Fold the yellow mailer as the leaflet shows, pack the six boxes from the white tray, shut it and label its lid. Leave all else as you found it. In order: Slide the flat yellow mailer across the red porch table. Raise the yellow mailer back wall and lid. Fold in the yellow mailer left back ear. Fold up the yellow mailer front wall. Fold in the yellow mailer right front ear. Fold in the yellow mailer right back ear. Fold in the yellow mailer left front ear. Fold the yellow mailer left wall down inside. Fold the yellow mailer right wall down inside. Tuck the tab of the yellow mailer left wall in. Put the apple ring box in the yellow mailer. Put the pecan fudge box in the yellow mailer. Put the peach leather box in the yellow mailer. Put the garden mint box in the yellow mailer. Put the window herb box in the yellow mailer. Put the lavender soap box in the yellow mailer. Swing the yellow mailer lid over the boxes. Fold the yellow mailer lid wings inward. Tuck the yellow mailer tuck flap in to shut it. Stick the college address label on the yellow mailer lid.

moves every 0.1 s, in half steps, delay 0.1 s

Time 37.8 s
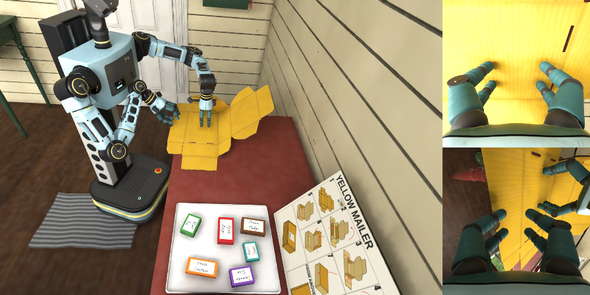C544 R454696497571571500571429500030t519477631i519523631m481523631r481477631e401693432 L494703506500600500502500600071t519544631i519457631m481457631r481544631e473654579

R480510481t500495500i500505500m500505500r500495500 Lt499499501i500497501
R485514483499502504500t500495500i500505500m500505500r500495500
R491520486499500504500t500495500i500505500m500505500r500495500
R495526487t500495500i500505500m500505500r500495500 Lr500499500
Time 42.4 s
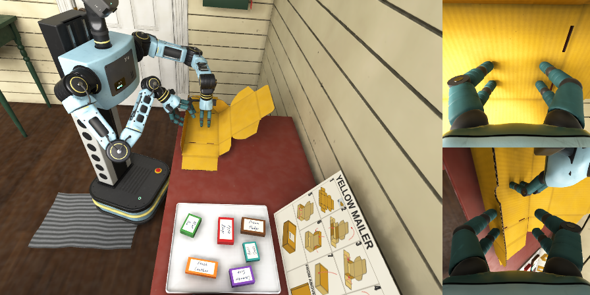C544 R473683483568573500573432499058t519462631i519537631m481537631r481462631e408686426 L494703506500600500501500600072t518544631i519457631m481456631r481543631e473654579

Lm500499501
R497504500 Lr500502500
hold
hold
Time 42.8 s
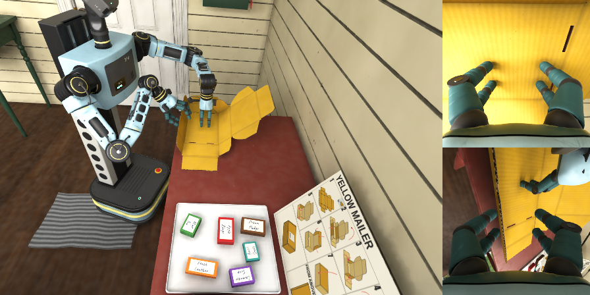C544 R467684482562578500578438500058t519462631i519537631m481537631r481463631e408687427 L494703506500600500501500600074t519544631i519454631m481456631r481544631e473654579

Li500501500m500501500r500499500
R501502501 Lt500496500i500508501m500507500r500493500
R503504500 Lt500492500i500514501m500512500r500487500
Lt500490499i500516500m500514499r500486499
Lt500491500i500514500m500511500r500488500
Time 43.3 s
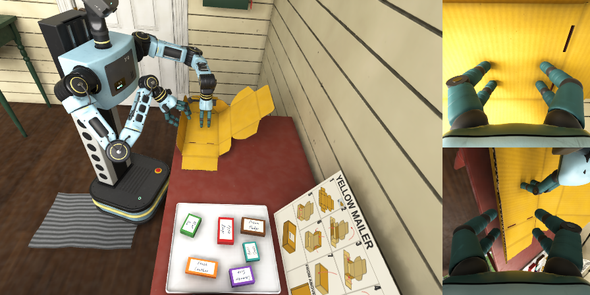C544 R467685482562579500579438499058t519462631i519537631m481537631r481463631e408687427 L494703506500600500501500600076t519545631i519452631m481458631r481543631e473654579

Lt500496500i500511500m500504500r500494500
Lt500499500i500507500m500498500r500498500
Lt500501501i500504501m500496501r500500501
R494494494500492503500t500502500i500497500m500497500r500503500 Lt500502501i500503501m500495501r500501501
R484482485502476507500t500508499i500488499m500488499r500512499e492490471 Li500502501m500494501r500502501
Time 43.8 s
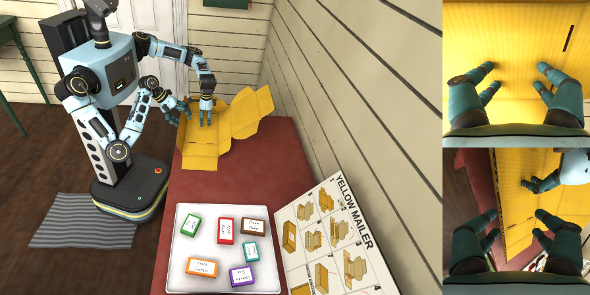C544 R467685482562579500579438500058t519462631i519537631m481537631r481463631e408687427 L494703506501600500501500600067t519540631i519457631m481465630r481539631e473654579

R475472474502458513500t500505500i500495500m500495500r500505500e486480448 Li500501500m500493500
R469470465502448516500i500496500m500496500r500504500e484464424 Lt500502500r500503500
R466474460502440516500t500509499i500488498m500488498r500512498e475446404 Lt500503500
R465480456500436514500t500503500i500496500m500497500r500504500e465438398 Li500500501
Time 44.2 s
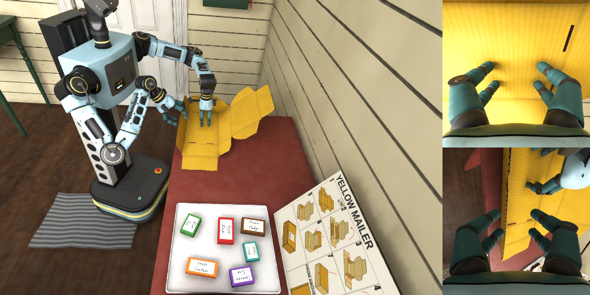C544 R464681478556582512581443515046t519468631i519530631m481530631r481469631e406684419 L494703506501600500501500600067t519541631i519458631m481462631r481540631e473654579

R463486451498432514500t500509499i500488498m500488498r500513498e452448411 Lr500503500
R462494450496428513500t500502500i500498500m500498500r500502500
R463500449497424511500t500508498i500490498m500490498r500511497 Li500499500m500497500
R466510446499422510500t500501500i500499501m500499501r500502500
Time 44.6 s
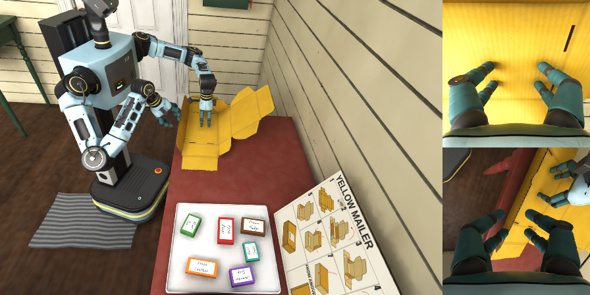C544 R457679471540586530573450547029t519476630i519521630m481521629r481479630e398675404 L494703506500600500501500600067t519541631i519458631m481459631r481540631e473654579

R470518444499424510500t500506499i500491498m500491498r500510498
R477532443502424510500t500499501i500501501m500501501r500499501
R486548442505426513500t500506499i500492498m500492498r500508498
R496566441507428513500t500502501i500502502m500502502r500497502
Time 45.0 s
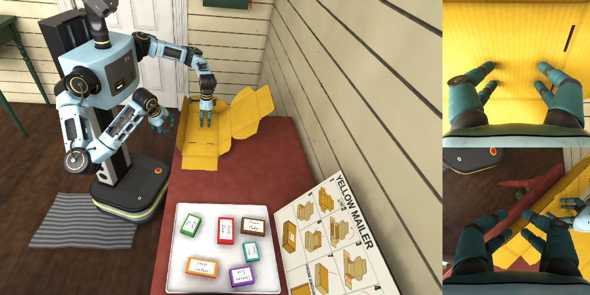C544 R451681462521588542551453572019t519480630i519516629m481516629r481485629e389671397 L494703506500600500501500600067t519541631i519458630m481458631r481540631e473654579

R507578440510432512500i500500502m500500502r500499502
R521582443512436511500t500502501e521504509
R540570452510450504500i500497499m500497499r500503499e539496512
R564544470507472496500t500508497i500487495m500487495r500513495e549494516
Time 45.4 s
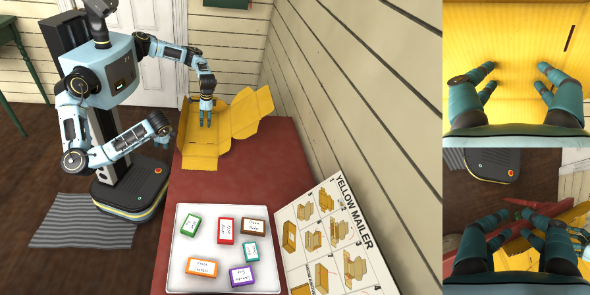C544 R451694451491585552516450585017t519483631i519515631m481515631r481485631e388672397 L494703506500600500501500600067t519541631i519458630m481458631r481540631e473654579

R580520488503492489500t500501499i500497499m500498499r500502499
R589504505501502484500t500504499i500493498m500493498r500507498
R588496523500504483500t500497502i500507503m500508503r500493503
R582490542498506484500m500508504
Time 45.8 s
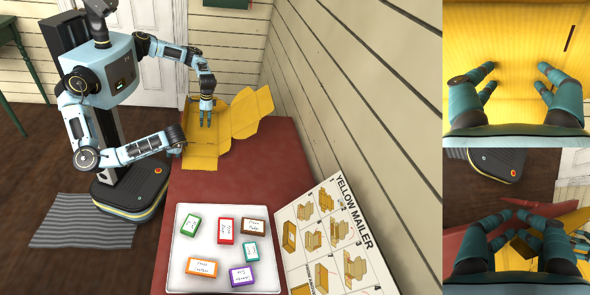C544 R463699447488583554503446584005t519487629i519509629m481509628r481491628e397671400 L494703506500600500501500600067t519541631i519458630m481458630r481541631e473654579

R574484559500506486500m500510504
R566482570500506486500m500508503
R552486579
R532494585m500504501
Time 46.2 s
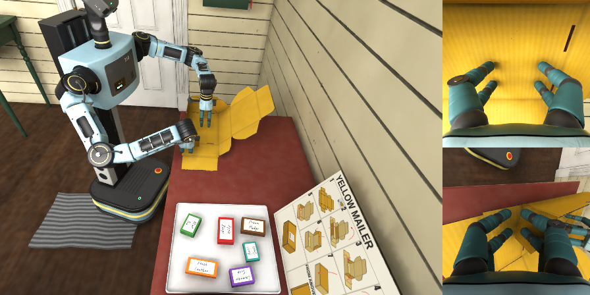C544 R475698453495584555501445584013t519485631i519514631m481515632r481486631e407671407 L494703506500600500501500600067t519541631i519458630m481458630r481541631e473654579

R507502586m500502500
R477512580499500501500m500498499
R462516563499500504500i500504501m500496498
R470514538i500504501
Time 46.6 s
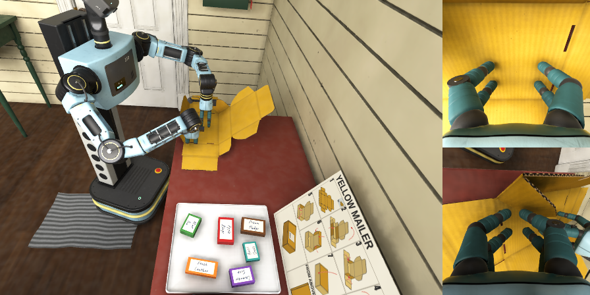C544 R479698469498584554501446584011t519485631i519512630m481519632r481485631e412673412 L494703506500600500501500600067t519541631i519458630m481458630r481541631e473654579

hold
Ri500501500
hold
R497502503501500501500i500499500
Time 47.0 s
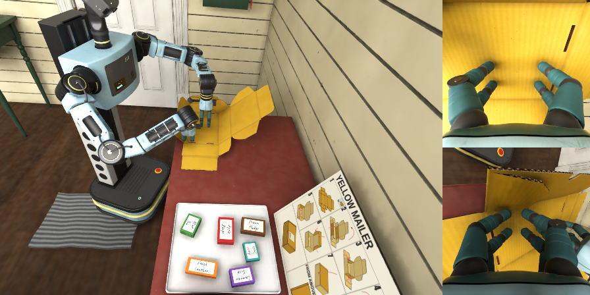C544 R475699473497584554501446584015t518485631i519516631m481516631r481485631e411674413 L494703506500600500502500600067t519541631i519458630m481458630r481541631e473654579

Rt500500501
hold
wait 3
Rt501499500
R504484501
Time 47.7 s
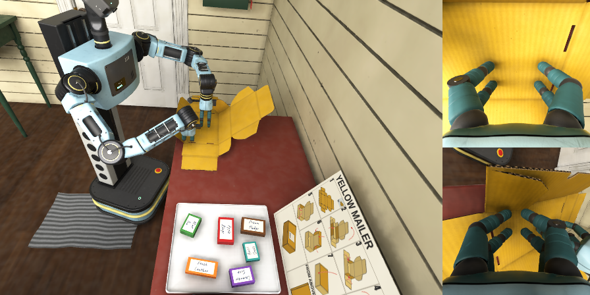C544 R475699473496584554502446584013t518485631i519515631m481515631r481485631e411675413 L494703506500600500502500600067t519541631i519458630m481458630r481541631e473654579

R515444493500500497500
R515406487
R501384487500500500500t501500500
R467400491499498507500t500501500e513450471
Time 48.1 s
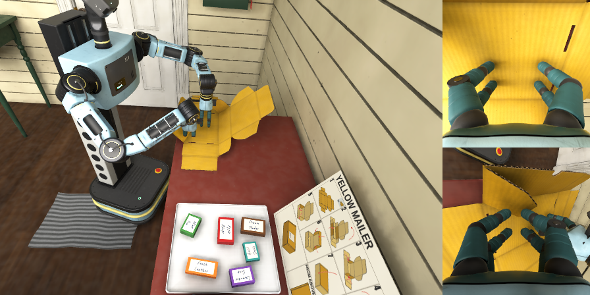C544 R477691472497584554501446584014t519485631i519515631m481515631r481485631e413672413 L494703506500600500502500600067t519541631i519458630m481458630r481541631e473654579

R425440495498496514500e486464457
R390480497495494520500t499500500e460474443
R371504496495492523500e445488445
R381532498495492523500
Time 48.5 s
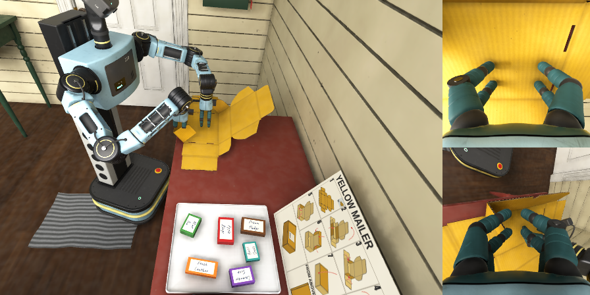C544 R463678471491585552503448585014t519485631i519515631m481515631r481485631e412665406 L494703506500600500502500600067t519541631i519458630m481458630r481541631e473654579

R411568498498494520500
R458586501500496511500
R507574501501500501500
R545548502503502494500
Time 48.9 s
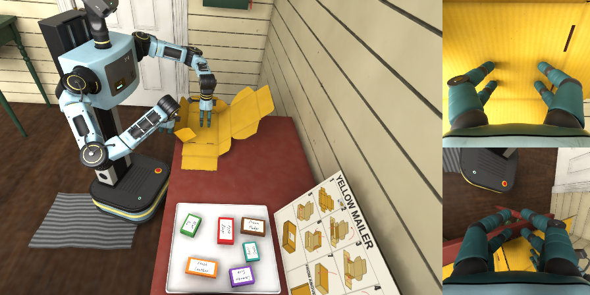C544 R450687470482584551506449586014t518485631i519515631m481515631r481485631e402667401 L494703506500600500502500600067t519541631i519458630m481458630r481541631e473654579

R567520502504504490500
R564504500503504489500
R541500500
R510500498500500497500
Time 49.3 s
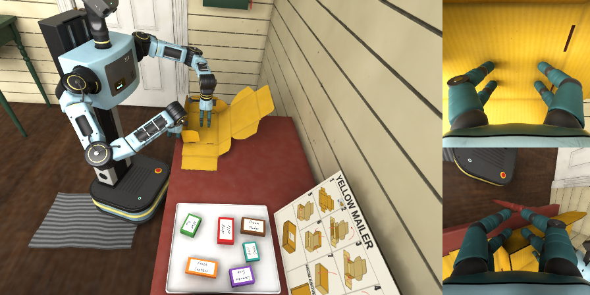C544 R459693470486584553504447585014t518485631i519515631m481516631r481485631e405669403 L494703506500600500502500600067t519541631i519458630m481458630r481541631e473654579

R477500492499498504500
R458498471499498507500m500499500
R459494439497498506500
R475492407499500504500
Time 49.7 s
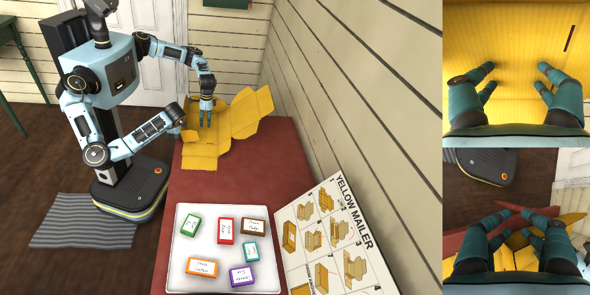C544 R456693467485584552504448585014t518485631i519515631m481515631r481485631e403669402 L494703506500600500502500600067t519541631i519458630m481458630r481541631e473654579

R494492381
R525492383500500500500
R570496412500502492500
R609500446501504484500
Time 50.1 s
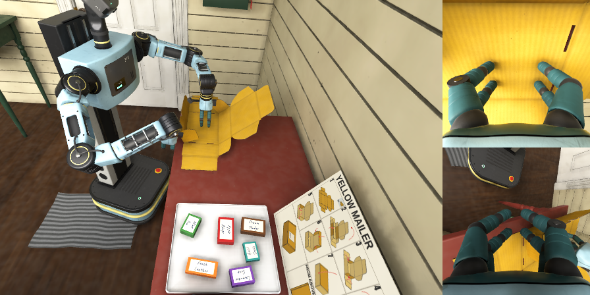C544 R457691448485584553505447585014t518485631i519515631m481515631r481485631e395665396 L494703506500600500502500600067t519541631i519458630m481458630r481541631e473654579

R632502474501506482500
R634504481501512479500
R625506470496526475500
R595508446495546470500
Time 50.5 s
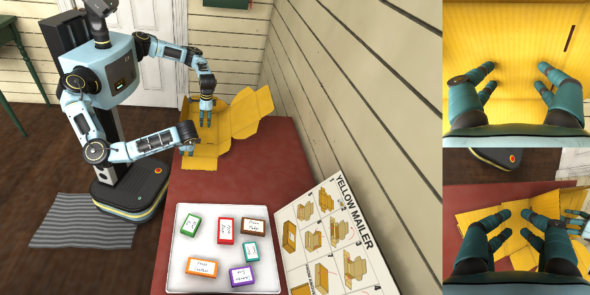C544 R478692442496584554503446584014t518485631i519515631m481515631r481485631e406664401 L494703506500600500502500600067t519541631i519458630m481458630r481541631e473654579

R552508419492566471500
R516508416492566473500
R498504443495544482500
R498500476
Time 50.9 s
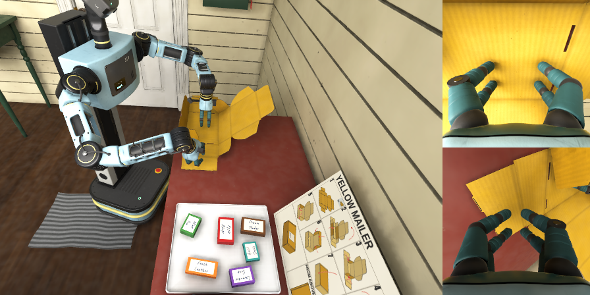C544 R488693429527584547523447582014t518485631i519515631m481515631r481485631e401664398 L494703506501600500502500600067t519542631i519458630m481458630r481541631e473654579

R500500494500506497500
R501500501
hold
hold
B500499501
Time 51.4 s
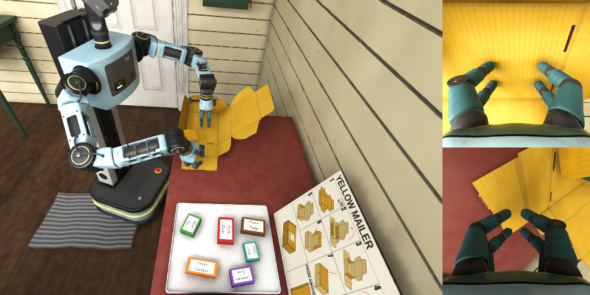C544 R488693427531584545526447580014t518485631i519515631m481515631r481485631e397665396 L494703506500600500502500600067t519542631i519458630m481458630r481541631e473654579

B501497503
L499518504499502501500 B502496505
L497518503499504501500 B502495507
B502494508
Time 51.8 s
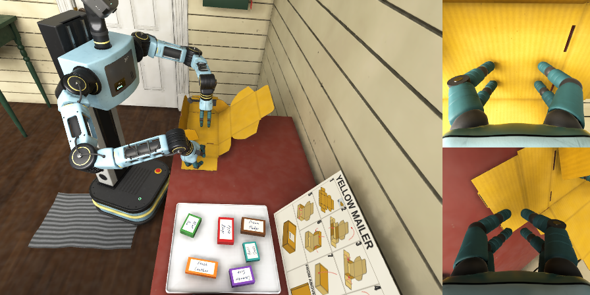C544 R489693427531584546525447581014t518485631i519515631m481515631r481485631e398665395 L494703506500600500501500600067t519542631i519458630m481458630r481541631e472654579

L499518504500504500500 B502492509
L499518504500504500500 B503491511
L497518503500506500500 B504490512
L496518504500506500500 B504489513
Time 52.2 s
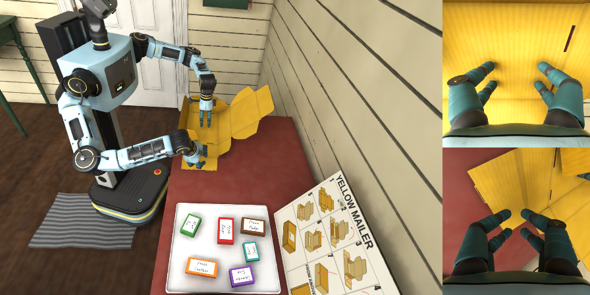C544 R491693427529584546523447582014t518485631i519515631m481515631r481485631e401665392 L494703506500600500501500600067t519542631i519458630m481458630r481541631e470654578

L497518503500506500500 B504488515
L497518503500508500500 B504488516
L496518504500508500500 B505487517
L496518504500508500500 B505486517
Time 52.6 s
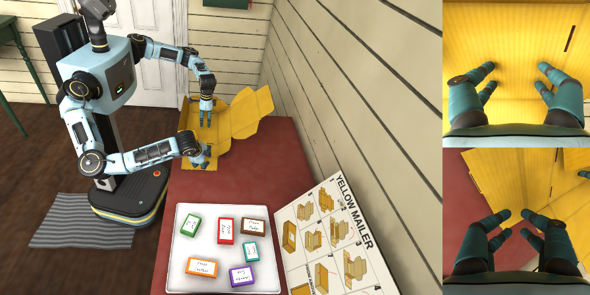C544 R495693427527584548519447582014t518485631i519515631m481515631r481485631e407665389 L494703506500600500501500600067t519542631i519459630m481458630r481541631e468654577

L496518504500508500500 B505485518
L496518504500508500500 B505485519
L496518504500508500500 B506484520
L496518504500508500500 B506484519
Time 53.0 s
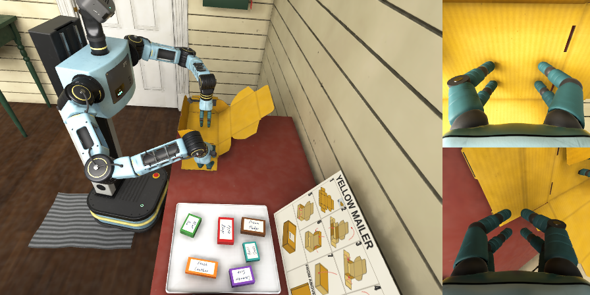C544 R500693427524584549514447583014t518485631i519515631m481515631r481485631e414665384 L494703506500600500501500600067t518542631i519459630m481458630r481541631e464654576

L497518503500510500500 B506484519
L496518502500510500500 B505485520
L496518502500510500500 B505485520
L496518504500508500500 B505485519
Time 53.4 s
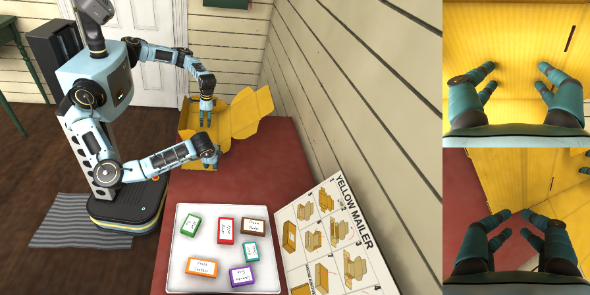C544 R505693428521584551509447584014t518485631i519515631m481515631r481485631e422665379 L494703506500600500501500600067t519542631i519459630m481458630r481542631e460653574

L496518504500508500500 B506485518
L496518504500508500500 B505485518
L497518503500508500500 B505486517
L496518502500508500500 B505487516
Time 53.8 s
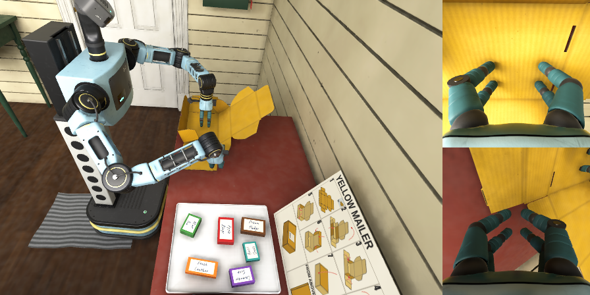C544 R510693428518584552505447584014t518485631i519515631m481515631r481485631e429665375 L494703506500600500501500600067t518542631i519459630m481458630r481542631e457653572

L496518502500508500500 B505487516
L497518503500506500500 B504488515
L497518503500506500500 B503490513
L497518503500506500500 B503491511
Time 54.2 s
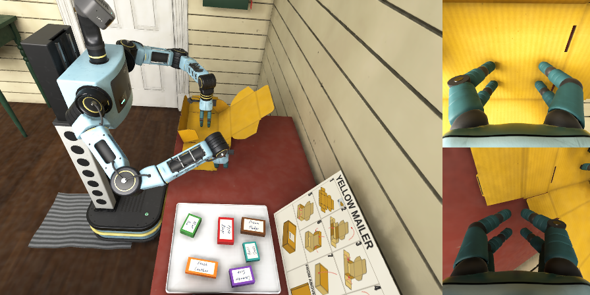C544 R514693429516584553501447585014t518485631i519515631m481515631r481485631e436665372 L494703506500600500501500600067t519543631i519460630m481459630r481542631e454653570

B503491510
L497518503500504500500 B503492509
L497518503500504500500 B502494508
B501496506
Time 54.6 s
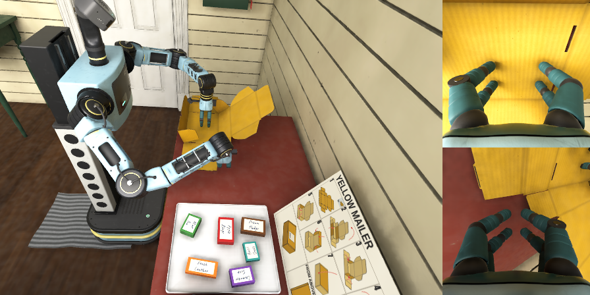C544 R517693430514584553498447585014t518485631i519515631m481515631r481485631e441665370 L494703505500600500501500600067t519543631i519460630m481459630r481542631e452653569

L497518503500502500500 B501497504
hold
B500499501
hold
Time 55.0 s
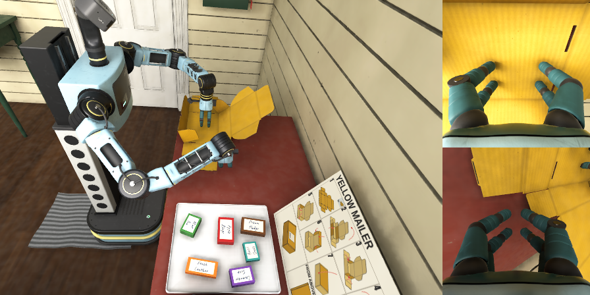C544 R517693430514584553497447585014t518485631i519515631m481515631r481485631e443665370 L494703506500600500501500600067t519543631i519460630m481459630r481542631e451653569

hold
R507502504 L499502501
R543510510497502494500 L499508501
R580518523495504487500 L499514501m500498501
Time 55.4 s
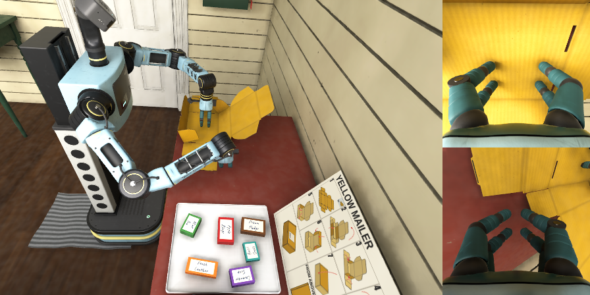C544 R518693430514584553497447585014t518485631i519515631m481515631r481485631e443665370 L494703506500600500501500600067t519543631i519459630m481459630r481542631e451653569

R586524549494504486500 L499516501
R566526573494504489500
R513522576497502497500
R465514563502500504500
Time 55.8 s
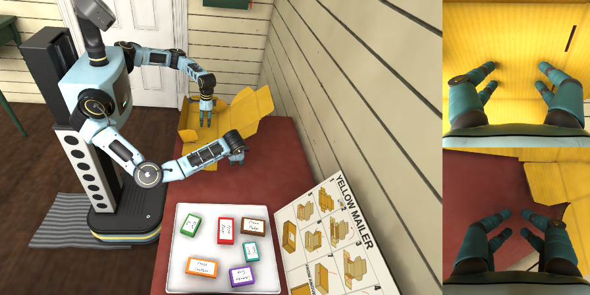C544 R531697439519584551495449586014t518485631i519515631m481515631r481485631e451665380 L494703506500600500501500600067t519543631i519460630m481459631r481542631e451653569

R429506537505498510500
R411500521505496513500
R403500518503494517500i500506502
R406496524502492516500i500508504
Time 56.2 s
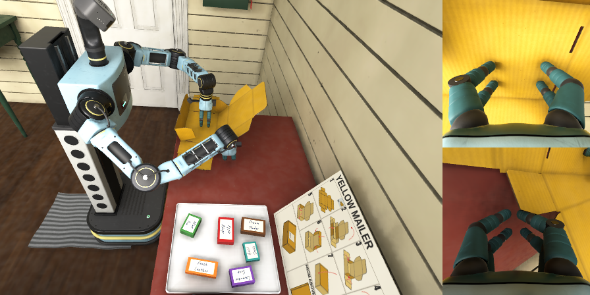C544 R521696444515583553498447585008t518485631i519509628m481514631r481485631e449667379 L494703505500600500502500600070t519546631i519460630m481459631r481545631e451653569

R415488541500492514500i500509504
R434480558499496510500i500509504
R455468571499498507500
R474476583500498506500
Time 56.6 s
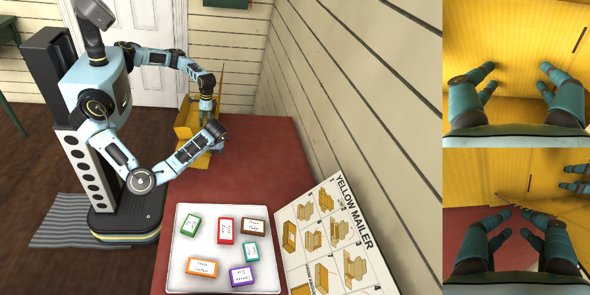C544 R507693451507584554499446584015t518485631i519516631m481514631r481485631e445669376 L494703506500600500502500600070t519545631i519459630m481459631r481544631e451653569

R491492591500498503500
R504508598
R520526593496500496500 Li500495501
R526538583494500494500i500503501
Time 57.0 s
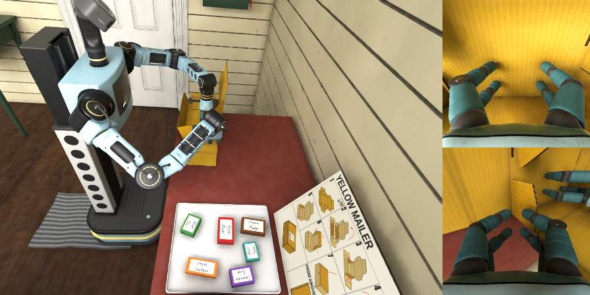C544 R506692465505583556500444583016t518485631i519517632m481514631r481485631e450670383 L494703506501600500501500600068t519546631i519461630m481464630r481544631e451653569

R521536559i500502501m500502501
R511522535494500497500
R502512518i500501500m500505501
hold
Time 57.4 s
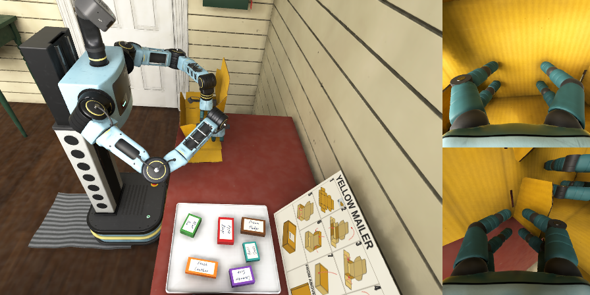C544 R510696472507582556499444583016t518485631i519517632m481511630r481485631e453671390 L494703506500600500501500600066t519546631i519464630m481464630r481545631e451653569

Rm500507502
Ri500501500m500508502
Rm500509502
Ri500500501m500509502 L499516501
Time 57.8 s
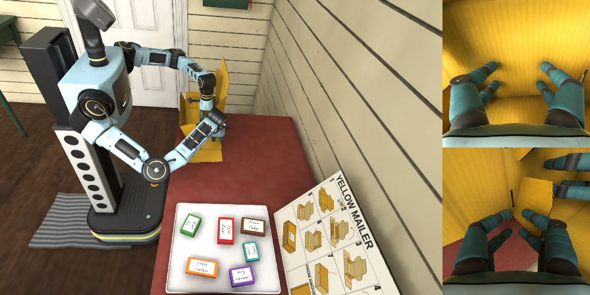C544 R510696472508583556499444583015t518485631i519516631m481512630r481485631e453671391 L494703506500600500501500600066t519546631i519463630m481463631r481545631e451653569

Ri500500501m500509502
Rm500509503
Ri500501500m500509503
R497496509m500510503
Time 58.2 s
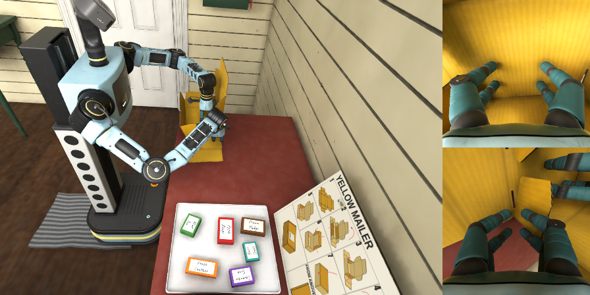C544 R510697472508583556499444583014t518485631i519515632m481514630r481485631e453671391 L494703506500600500501500600067t519546631i519462630m481463631r481545631e451653569

R493462504
R490418499496498502500i500501500
R489382495e530448498
R487370493500500503500t500495500i500507500m500513501r500495500
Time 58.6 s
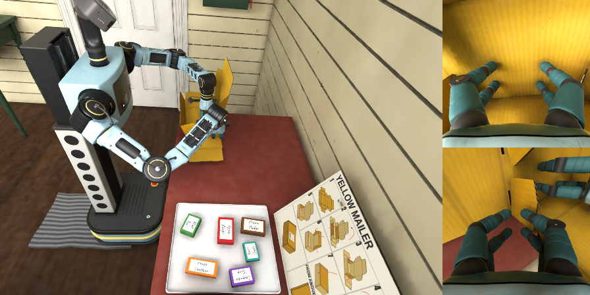C544 R509690472507583555500445583013t518485631i519514631m481516632r481485631e454670390 L494703506500600499501501600066t519544631i519463630m481463630r481544631e451653569

R480388484507510513500i500508500m500514500
R474418470516520524500i500508499m500513499r500495500 Li500492501m500491501r500501500
R469452460523530530500t500494500i500511499m500514498r500493500 Li500491501m500491501
R469478454528534535500i500506500m500510498r500494500 Lt500501500m500492500
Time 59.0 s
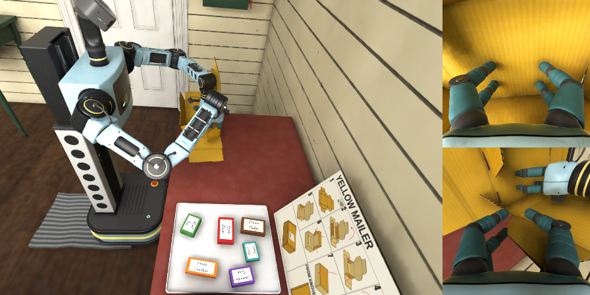C544 R505672468505580560511440579026t518480631i519522631m481528632r481480631e456663388 L494703506500600500501500600067t519543631i519460631m481461631r481543631e451653569

R468494453531534537500t500491500i500507500m500511498r500491500 Li500493500m500492500
R468498453532534536500m500507498r500493500 Li500492500m500491500
R468498453532534536500t500490500i500507500m500509498r500490500 Lt500502501
R468498453531534535500m500506499 Li500490501r500501501
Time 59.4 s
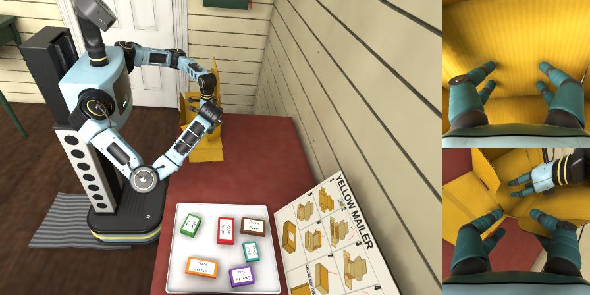C544 R500670460504568573540432561043t518471631i519530631m481540630r481471631e448669379 L494703506500600500501500600067t519544631i519460631m481455631r481544631e451653569

R469498454531534537500t500491500i500509500m500507499r500490500 Li500489501
R469500457528532535500m500501501 Lm500499500
R478500471520522525500m500497502 Li500487500m500503500
Rt500498500m500495502 Lm500504500
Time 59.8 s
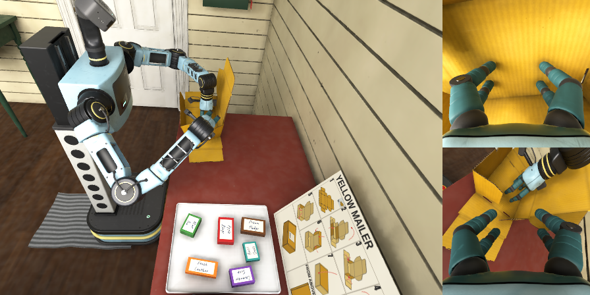C544 R494669453508555583565434538060t518461631i519538631m481545630r481462631e436673370 L494703506500600500501500600067t519544631i519460631m481452631r481544631e451653569

Rm500495501 Li500486500m500504500
Li500485500
R500500503500500500500
Li500484499
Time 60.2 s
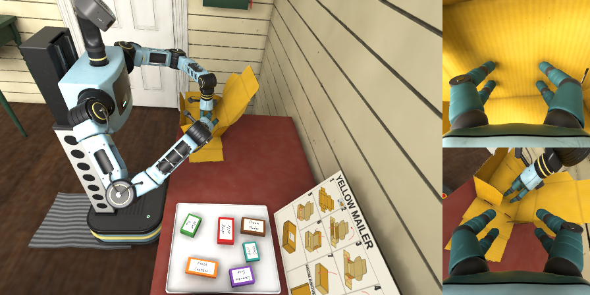C544 R493669452508553584568435534063t518460631i519539631m481540631r481461631e432674368 L494703506500600500502500600069t518544631i519459631m481455631r481544631e451653569

R500500500
L497516497t500502500i500485499
L500516489500502500500
L504516479500506500500i500506501r500499500
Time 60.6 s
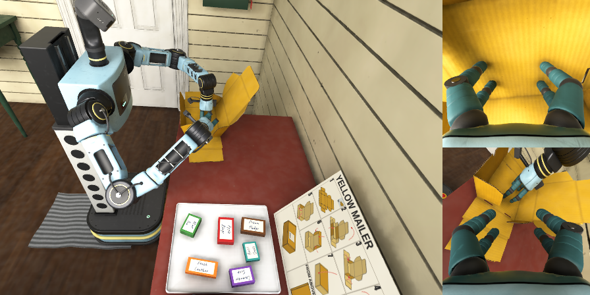C544 R493669451508553584568435534063t518460631i519539631m481540631r481461631e432674368 L494703505500600501502499600084t518545631i519445631m481457630r481546631e451653568

L505516469500508500500t500499500i500511501r500497500
L507516463500510500500t500497500i500511500m500495501r500495500
L507516460500510500500t500495500i500509500m500492501
R503502497499498499500i500499500r500501500 L510516460500510500500t500495500i500505500m500492501r500495500
